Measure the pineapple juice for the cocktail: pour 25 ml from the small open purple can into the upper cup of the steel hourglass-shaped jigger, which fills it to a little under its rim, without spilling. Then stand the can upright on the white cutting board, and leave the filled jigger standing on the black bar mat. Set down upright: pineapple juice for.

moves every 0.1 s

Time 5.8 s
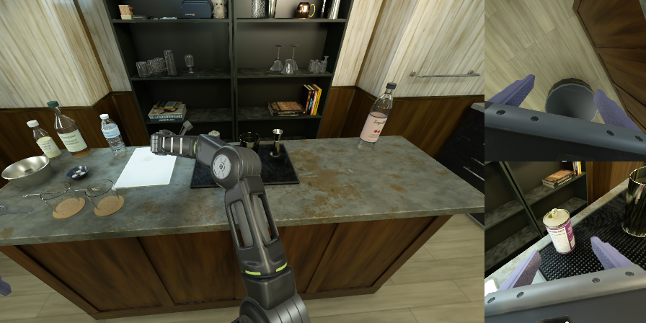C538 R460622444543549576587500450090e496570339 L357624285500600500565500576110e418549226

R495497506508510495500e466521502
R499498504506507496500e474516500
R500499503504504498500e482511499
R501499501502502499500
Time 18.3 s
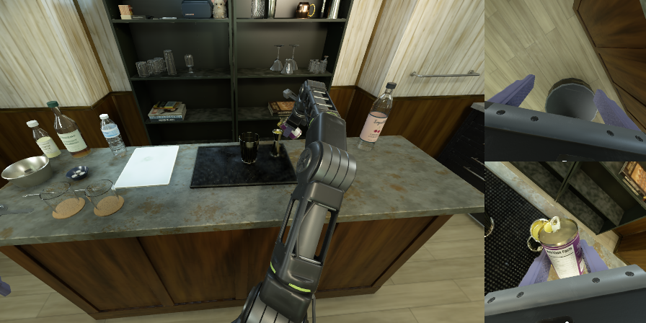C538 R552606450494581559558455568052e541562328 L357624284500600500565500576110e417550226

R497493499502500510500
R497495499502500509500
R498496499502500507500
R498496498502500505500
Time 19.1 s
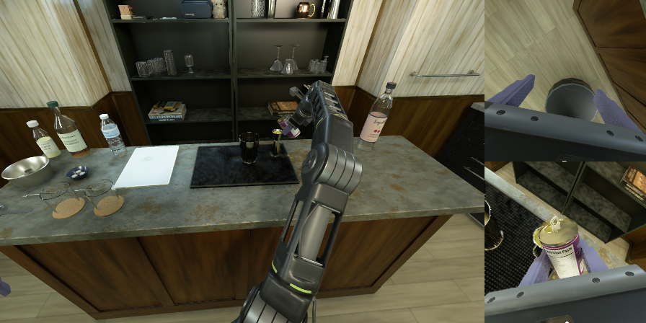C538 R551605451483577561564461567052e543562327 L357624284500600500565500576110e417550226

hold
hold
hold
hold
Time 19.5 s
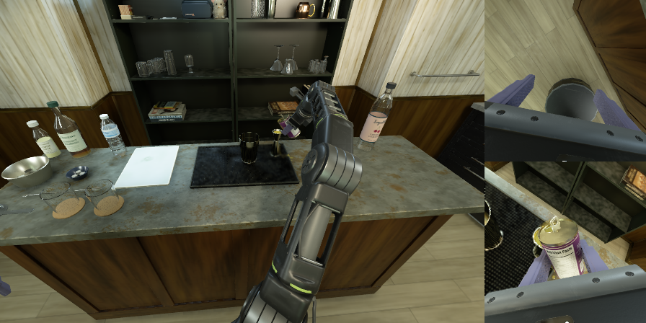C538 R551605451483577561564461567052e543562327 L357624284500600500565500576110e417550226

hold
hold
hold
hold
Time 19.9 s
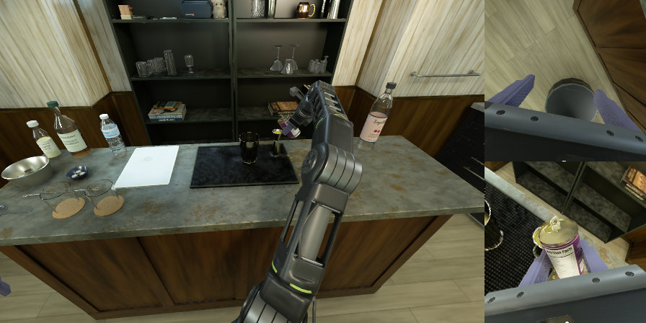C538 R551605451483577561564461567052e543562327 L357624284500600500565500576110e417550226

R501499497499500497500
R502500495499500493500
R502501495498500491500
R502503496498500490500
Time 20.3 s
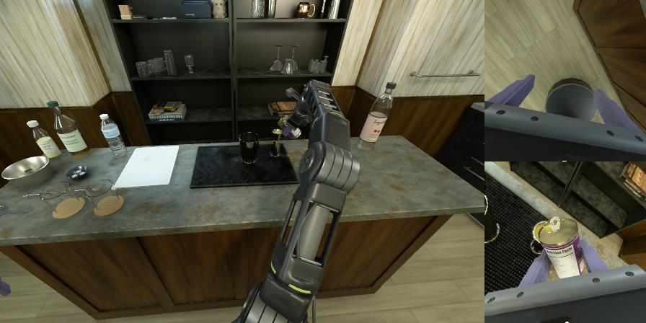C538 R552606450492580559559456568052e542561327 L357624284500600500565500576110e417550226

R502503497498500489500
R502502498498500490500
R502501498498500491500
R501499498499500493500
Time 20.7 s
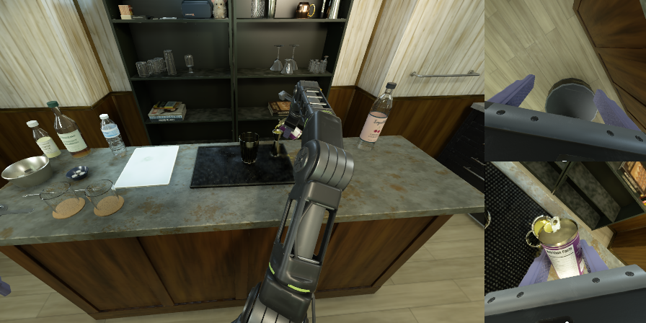C538 R552607449503582557552450569052e539561327 L357624284500600500565500576110e417550226

hold
R499497498500500501500
R497496499501500505500
R496494499502500508500
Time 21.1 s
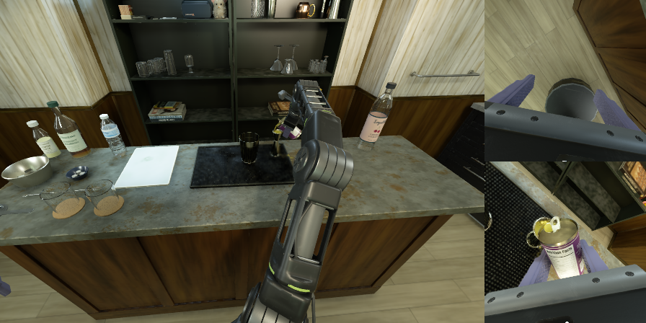C538 R551606450501582557554452569052e539560327 L357624284500600500565500576110e417549226

R496491499502500509500
R496489499502500509500
R497492499502500509500
R498496499502500507500
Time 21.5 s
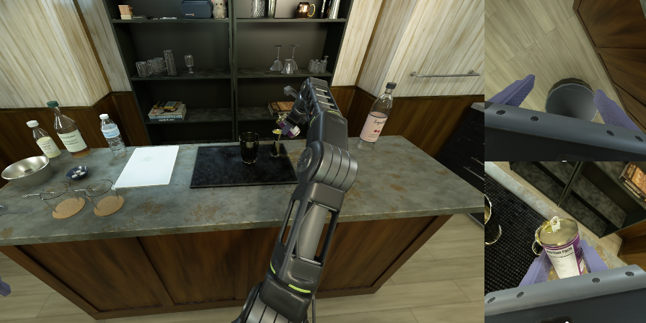C538 R550604450490580559560457568052e541561327 L357624284500600500565500576110e417550226

R499498499501500504500
R499498498501500502500
hold
R500498498
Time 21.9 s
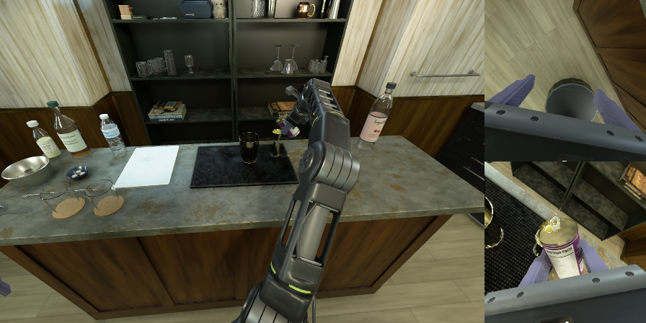C538 R550604450488579560561458567052e541561326 L357624284500600500565500576110e417550226

hold
hold
hold
hold
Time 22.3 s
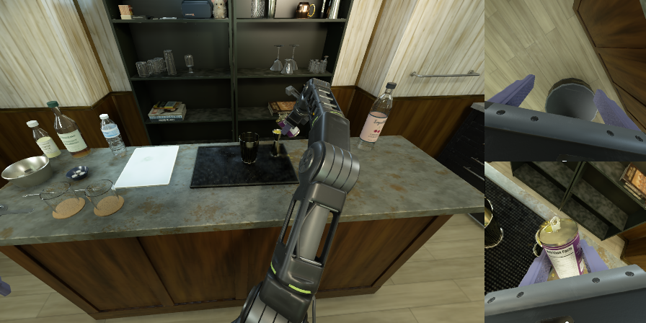C538 R550604450488579560561458567052e541561326 L357624284500600500565500576110e417550226

hold
hold
hold
hold
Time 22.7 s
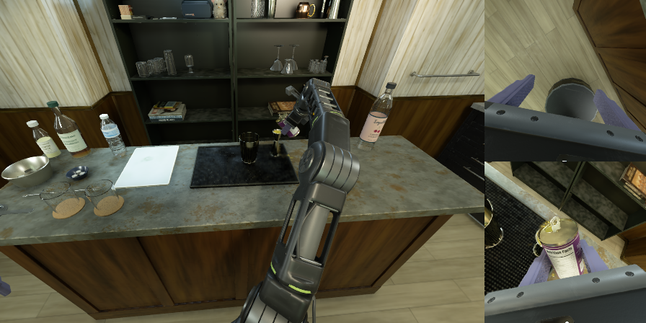C538 R550604450488579560561458567052e541561326 L357624284500600500565500576110e417550226

hold
R501495498500500502500
R503492497501500504500
R505494497502500507500
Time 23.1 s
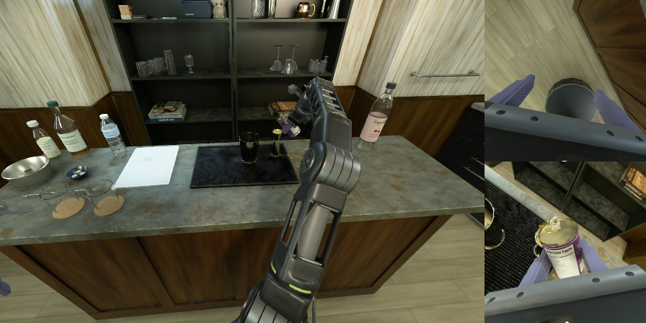C538 R550602450485578561563460567052e542561326 L357624284500600500565500576110e417550226

R505497497502500509500
R506500497503500512500
R506501497504500514500
R505502497504500516500
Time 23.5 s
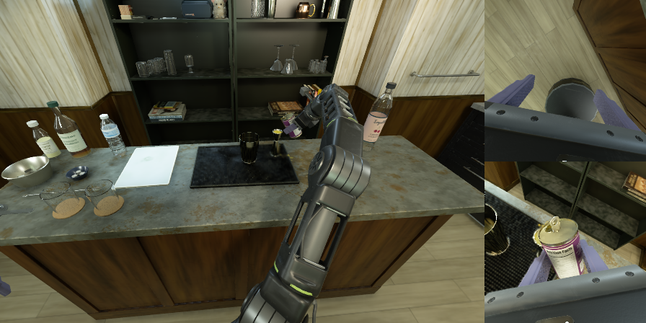C538 R553603449471571564570470565052e546563325 L357624284500600500565500576110e417550226

R504501498504500518500
R503500498504499518500
R501497497504499518500
R495487494504499516500
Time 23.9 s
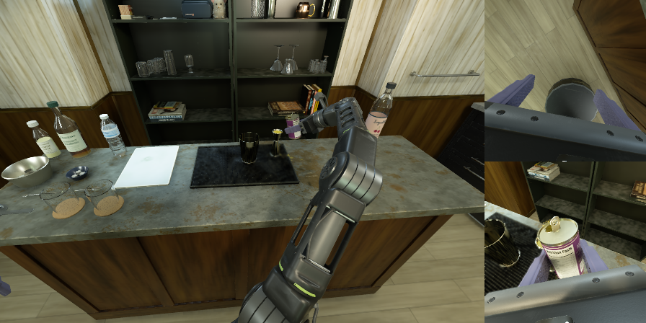C538 R553603449453557568575486564052e553566324 L357624284500600500565500576110e417550226

R487476490504498514500
R473471484503496511500
R461472480502494509500
R453477480501493507500
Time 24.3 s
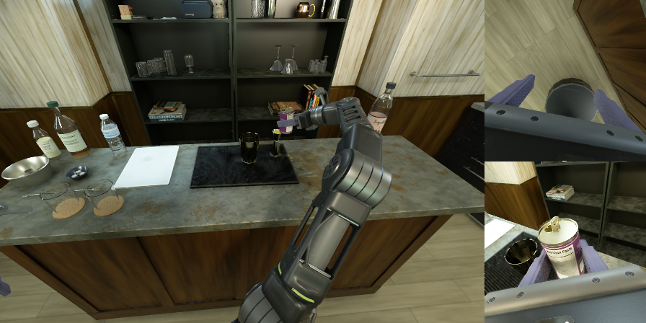C538 R540591442440545566573495568052e551561319 L357624284500600500565500576110e417550226

R449484483500492506500e488485489
R448489485500493505500e487487491
R448493486500493503500e485488492
R446496488500493502500
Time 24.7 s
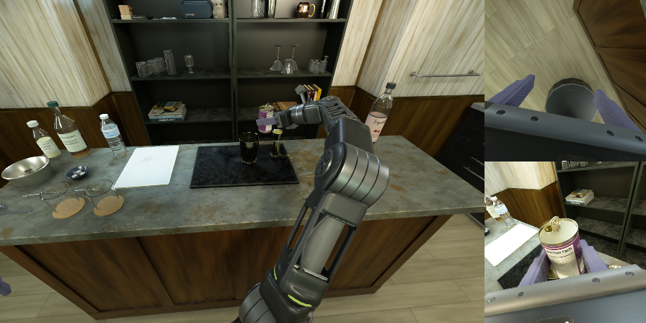C538 R517588437431541560565500576052e545554314 L357624285500600500565500576110e417550226

R446498490500494501500
R447501491500494501500
R447503492500494500500
R448505493500494500500
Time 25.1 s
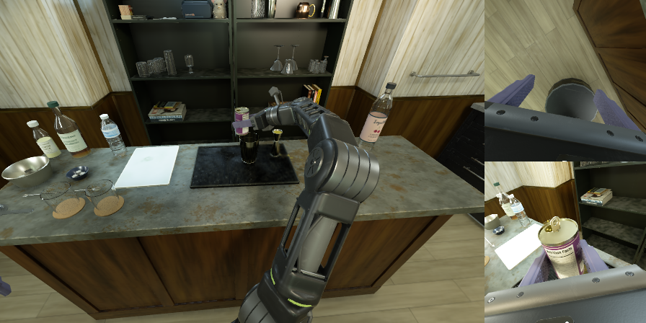C538 R493589434426541553558500581052e539552314 L357624285500600500565500576110e417550226

R448506494500495500500
R448508495501495500500
R449510495501495500500
R450511496500495500500
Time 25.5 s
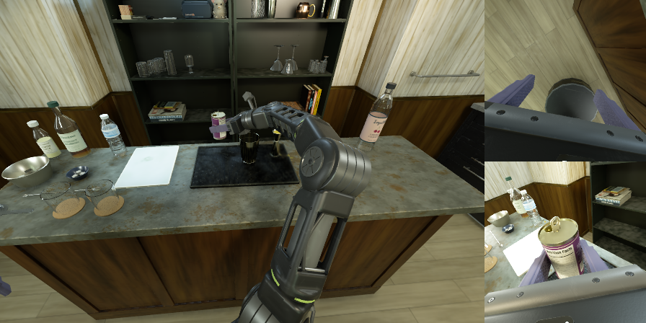C538 R470594433422541547551500586052e539554317 L357624285500600500565500576110e418549226

R449513497500495500500
R449514498500495500500
R450516498500495500500
R452517499500495500500
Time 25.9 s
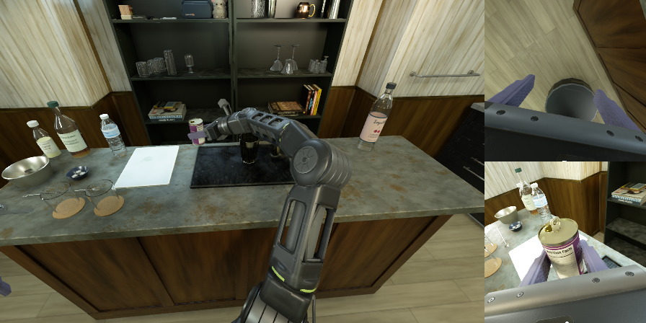C538 R447601433418541540544500590052e538560327 L357624285500600500565500576110e418549226

R452519499500495500500
R452521499500496500500
R453522500501496500500
R455524500501496500500
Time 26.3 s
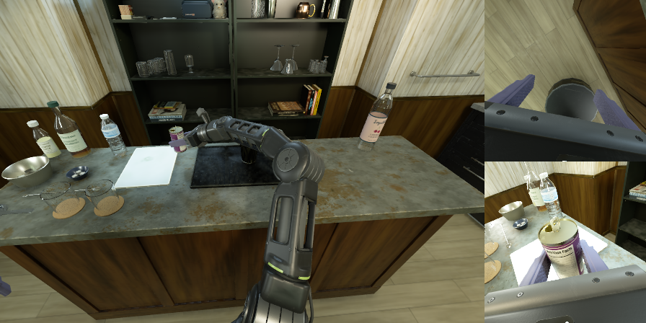C538 R426611433415541534537500593052e531569339 L357624284500600500565500576110e418549226

R457527500500496500500
R461528501500496500500
R466527501500497500500
R475525501
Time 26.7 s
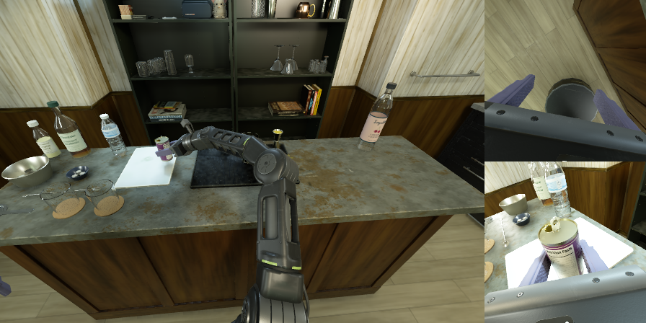C538 R409624433413541528531501595052e521580348 L357624284500600500565500576110e418549225

R482522501
R490517501
R495511501
R499505500
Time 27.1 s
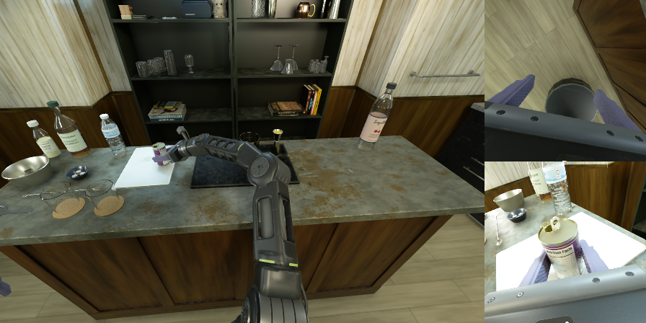C538 R405631434413541529532500595052e517585351 L357624284500600500565500576110e418549225

hold
hold
R501499499500500500500
hold
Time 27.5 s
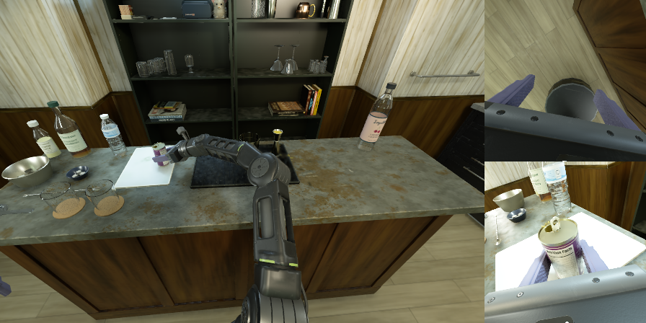C538 R405631434413541529532500595052e517585351 L357624284500600500565500576110e418549226

hold
R500500499500500500536
hold
hold
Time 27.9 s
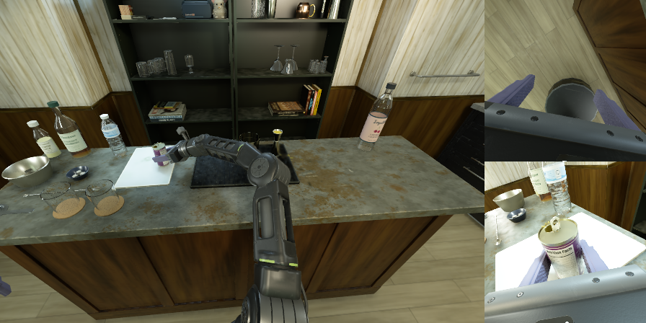C538 R405631435413540529532500595052e517586351 L357624284500600500565500576110e418549226

hold
hold
hold
hold
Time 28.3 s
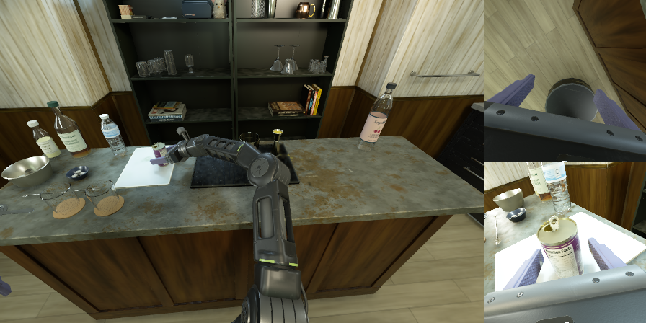C538 R405631435413541529532500595087e517586351 L357624284500600500565500576110e418549226

hold
R501498498
R506496497
R512493495
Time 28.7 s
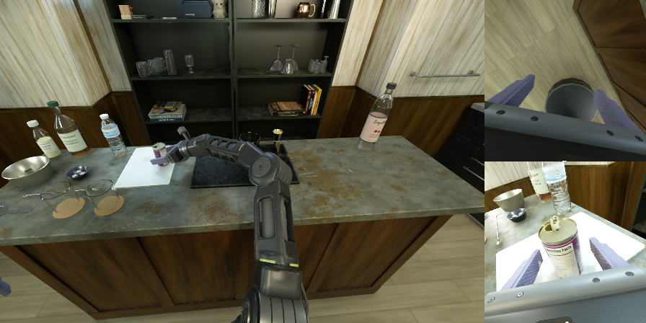C538 R407630434413541529532500595088e518585351 L357624284500600500565500576110e418549226

R520489492
R525484490
R530479489
R530475488
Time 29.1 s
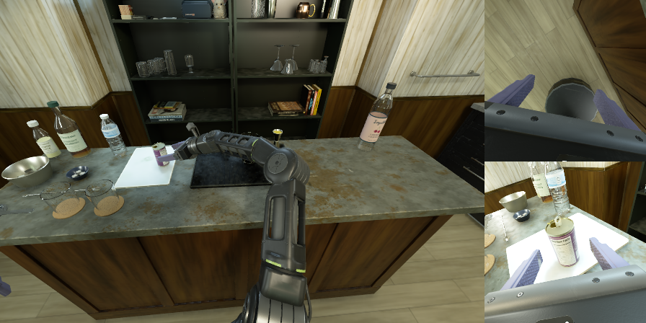C538 R418623430414540530532500595088e527578346 L357624284500600500565500576110e418549226

R526472489
R520473492
R513479494
R508485495
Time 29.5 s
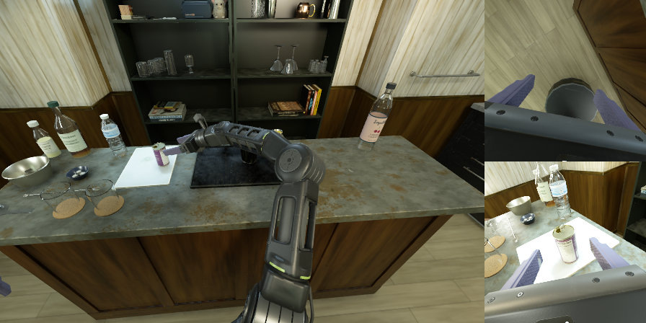C538 R426613428413541529532500595088e533571340 L357624284500600500565500576110e418549226

R504492497
hold
hold
hold
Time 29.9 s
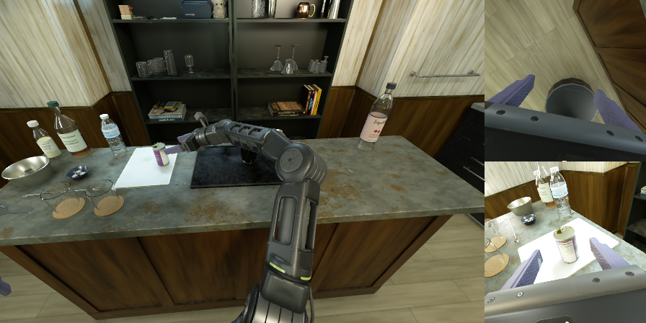C538 R426612427413541529532500595088e533570339 L357624284500600500565500576110e418549226

hold
hold
hold
hold
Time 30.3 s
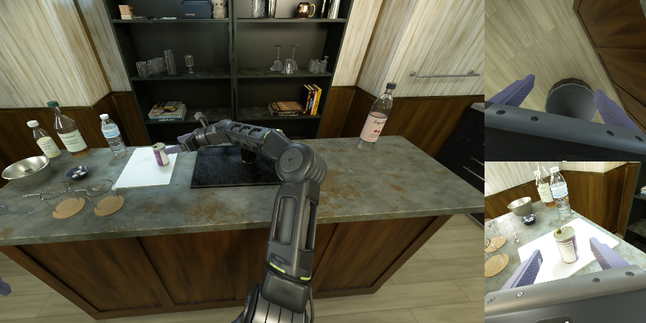C538 R426612427413541529532500595088e533570339 L357624284500600500565500576110e418549226

hold
hold
hold
hold
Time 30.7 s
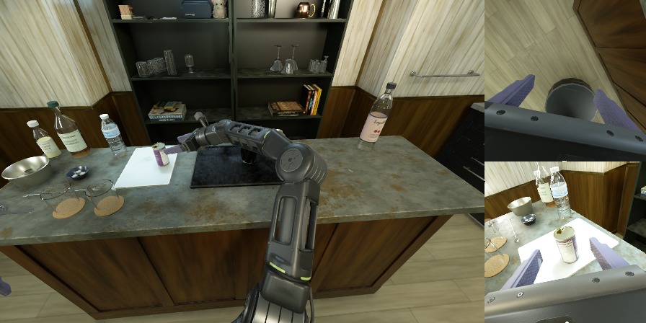C538 R426612427413541529532500595088e533570339 L357624284500600500565500576110e418549226

hold
hold
hold
hold
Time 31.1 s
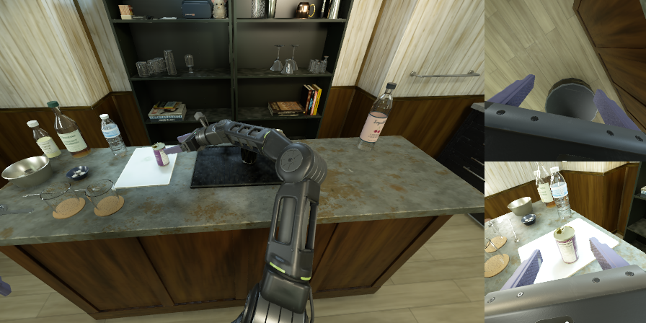C538 R426612427413541529532500595088e533570339 L357624284500600500565500576110e418549226

done
